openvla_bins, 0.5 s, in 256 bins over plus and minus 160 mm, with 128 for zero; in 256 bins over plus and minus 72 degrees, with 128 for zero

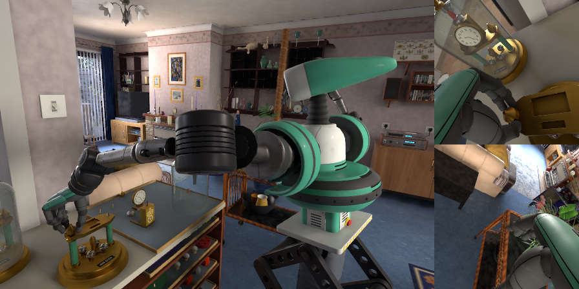R 397 -221 1259, -3 97 23, -67 -18 72, 96, tips 15 -12 123, 21 106 124, 4 106 125, -13 107 122, -28 104 102. L -390 222 637, -3 98 22, 99 6 -14, 22, tips 17 -27 124, 23 -63 125, 6 -65 125, -9 -40 61, -22 -40 55. Base. Camera 1332, 4 -97 -22

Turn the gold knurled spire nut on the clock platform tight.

128 128 128 128 128 128 255 128 128 128 128 128 128 128 128 128 128 128 128 128 128 128 129 129 128 130 78 116 42 126 126 128 128 128 128 128 130 128 128 128 132 128 129 133 128 128 128
